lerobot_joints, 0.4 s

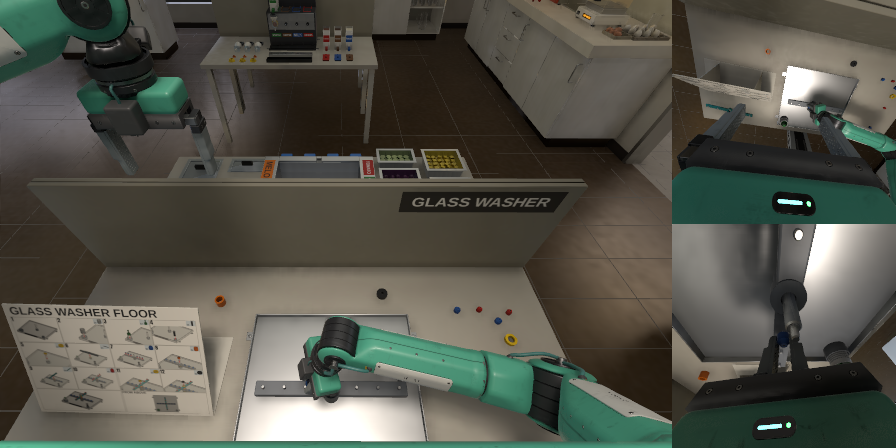R joints 29 19 -78 105 -138 74 -29, 332 64 101, -9 33 -94, -96 -26 0, 16. L joints 105 53 -84 113 106 -103 62, 505 250 583, 0 0 -100, 0 -100 0, 110. Torso joints 918. Base. Head 0 48. Camera 134 2 868, 67 0 -75, 0 -100 0
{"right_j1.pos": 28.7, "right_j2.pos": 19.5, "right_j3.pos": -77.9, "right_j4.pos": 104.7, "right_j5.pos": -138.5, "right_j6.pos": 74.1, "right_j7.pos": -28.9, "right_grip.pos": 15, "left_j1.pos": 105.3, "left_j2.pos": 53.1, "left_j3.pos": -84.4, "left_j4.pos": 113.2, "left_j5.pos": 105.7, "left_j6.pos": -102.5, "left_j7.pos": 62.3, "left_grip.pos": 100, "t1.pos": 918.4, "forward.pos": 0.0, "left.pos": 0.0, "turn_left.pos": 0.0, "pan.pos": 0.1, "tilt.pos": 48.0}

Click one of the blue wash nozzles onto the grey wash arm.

{"right_j1.pos": 28.6, "right_j2.pos": 18.2, "right_j3.pos": -78.2, "right_j4.pos": 103.7, "right_j5.pos": -139.0, "right_j6.pos": 74.0, "right_j7.pos": -28.5, "right_grip.pos": 0, "left_j1.pos": 105.3, "left_j2.pos": 53.1, "left_j3.pos": -84.4, "left_j4.pos": 113.2, "left_j5.pos": 105.7, "left_j6.pos": -102.5, "left_j7.pos": 62.3, "left_grip.pos": 100, "t1.pos": 918.4, "forward.pos": -0.1, "left.pos": 0.1, "turn_left.pos": 0.0, "pan.pos": 0.1, "tilt.pos": 48.1}
